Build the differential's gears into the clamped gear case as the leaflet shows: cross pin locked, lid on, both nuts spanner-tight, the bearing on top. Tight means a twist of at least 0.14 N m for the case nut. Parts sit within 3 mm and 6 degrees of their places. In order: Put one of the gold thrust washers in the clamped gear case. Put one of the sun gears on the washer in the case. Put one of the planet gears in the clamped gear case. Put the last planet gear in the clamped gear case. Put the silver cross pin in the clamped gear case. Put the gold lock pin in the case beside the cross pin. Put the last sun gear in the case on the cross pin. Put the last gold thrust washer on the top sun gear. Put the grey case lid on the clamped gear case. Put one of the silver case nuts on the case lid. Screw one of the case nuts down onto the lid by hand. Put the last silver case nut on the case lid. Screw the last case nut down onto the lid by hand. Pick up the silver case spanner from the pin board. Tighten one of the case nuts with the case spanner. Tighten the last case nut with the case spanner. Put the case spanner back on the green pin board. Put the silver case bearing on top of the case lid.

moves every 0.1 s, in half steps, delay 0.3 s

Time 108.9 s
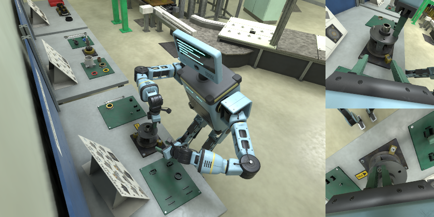C544 R500753473499600501516501401012e474704545 L511754439447551568578499562064e617723386

R502502500500606500500
R502502500500606500500
R502502500498606500500
R502502500498606500500
R502502500500606500500e502486500
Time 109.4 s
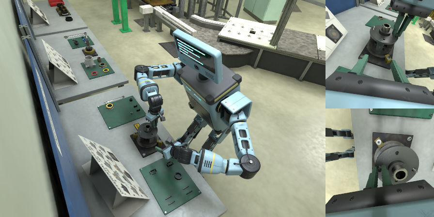C544 R500753473499600501426500433012e474703545 L511754439447551568578499562064e617723387

R502502500500606498500
R502502498498606500500
R502502498500606500500
R502502498500606500500
R502502498500606500500
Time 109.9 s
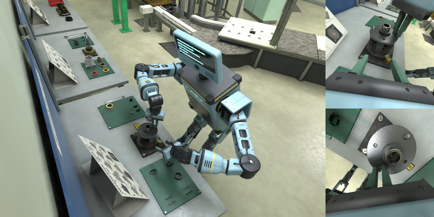C544 R501753473499600501403499526012e475700546 L511754439447551568578499562064e617723387

R502502498498604498500e502484502
R500502498498606498500
R500502498500606500500
R500502498500606500500
R500500498500606498500
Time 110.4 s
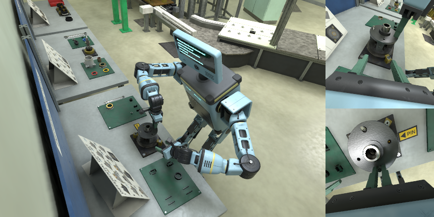C544 R501753473499600500469499595012e475697546 L511754439447551568578499562064e616723387

R500500498500598498500
R500500498500562500500
R500500498500522500510
R500500500500504500509
hold
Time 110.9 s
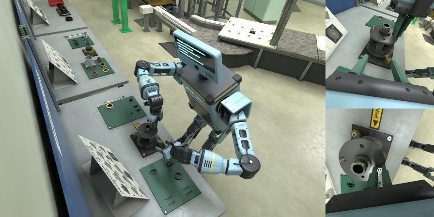C544 R501753473499600501558500582012e476694545 L511754439447551568578499562064e617723387

R500500500
R500500500500492500500
R500500500500454500500
R500500500500414500500
R500500502500398500500
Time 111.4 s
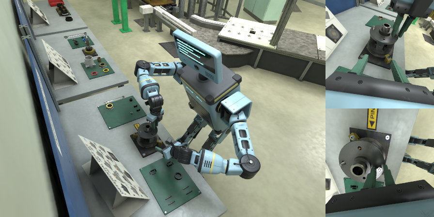C544 R501753472499600501561500580021e476694545 L511754439447551568578499562064e617723387

R500500502500394500500
R500500502500392502500e498504504
R500500502500394502500
R500500502500394500500
R500502502500394500500
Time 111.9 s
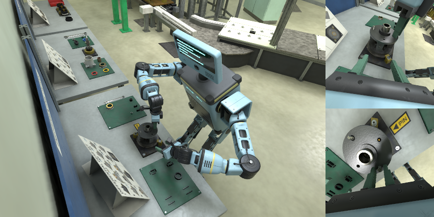C544 R501753473500600501483499598021e475697545 L511754439447551568578499562064e617723387

R498500500500392500500
R498500500500392500500
R498500500500392502500
R498500500500392502500
R498500500500392500500
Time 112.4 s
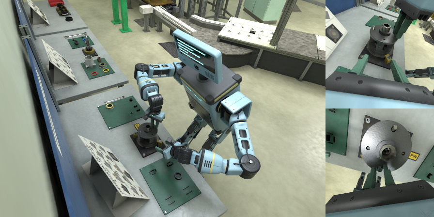C544 R501753473500600501408499538021e475700546 L511754439447551568578499562064e617723387

R498500500500394500500
R498500500500392500500e500500500
R500500500500394500500
R500498498500394502500
R498500498500392502500
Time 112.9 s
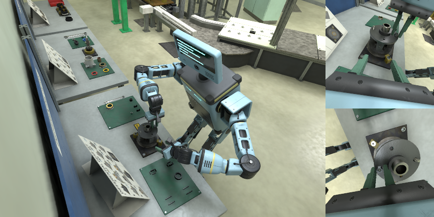C544 R500753473500600500418500442021e474703546 L511754439447551568578499562064e617723387

R498500498502392500500
R500500500502392500500
R502500498500392500500
R500500498500392500500
R500500498500394500500
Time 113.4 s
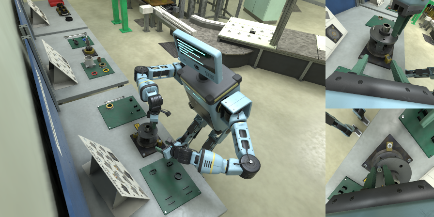C544 R500753473499600501505501400021e474704545 L511754439447551568578499562064e617723387

R500500498500394502500
R502500500500394502500
R502500500500400500500e500498500
R502500500500436500500
hold
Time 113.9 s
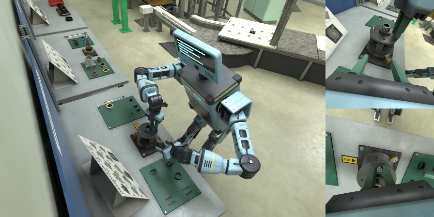C544 R500753472499600500587501451021e474706545 L511754439447551568578499562064e617723387

R500500500
hold
R500500500500500500479
hold
hold
hold
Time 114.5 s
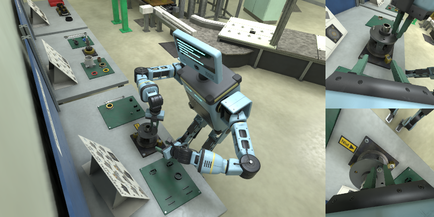C544 R500753472499600500599501487021e474706545 L511754439447551568578499562064e617723387

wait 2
R500500500500544500500
R498500500500590500500
R498500500500606498500
R498500500500606498500
R500500502500608500500
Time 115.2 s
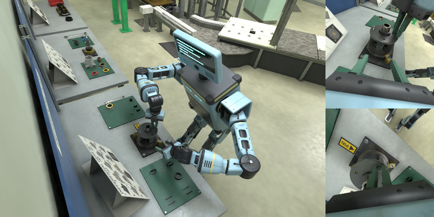C544 R500753472499600500597501475012e474706545 L511754439447551568578499562064e617723387

R500500502500608500500
R500500502500606500500e500488504
R500500502500608500500
R500500502498608500500
R502500502498608500500
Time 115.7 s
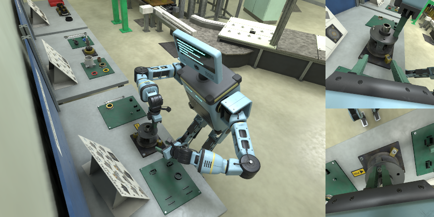C544 R500753473499600501531501405012e474705545 L511754439447551568578499562064e617723387

R502500500500608498500
R502500500500608498500
R502500500498606500500e500488504
R502500500498606500500
R502500500500608500500
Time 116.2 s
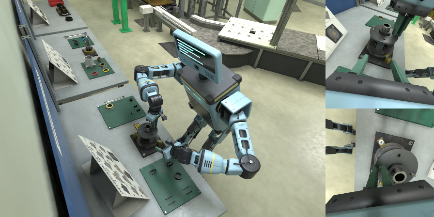C544 R500753473499600501435500424012e474703545 L511754439447551568578499562064e617723387

R502500500500608500500
R502500498500608500500
R502500498500606500500e502484502
R502500498498606500500
R502500498500608500500
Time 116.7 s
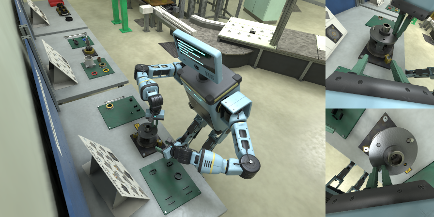C544 R500753473499600501401499514012e475701546 L511754439447551568578499562064e617723387

R502500498500608498500
R502500498498608498500
R500500498498608500500
R500500498500608500500
R500500498500606500500e504484498
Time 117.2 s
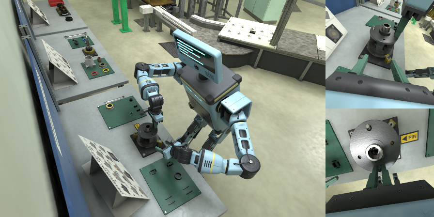C544 R501753473499600501458499591012e475698545 L511754439447551568578499562064e617723387

R500500498500598500500
R500500498500562500500
R500500498500522500510
R500500498500504500509
hold
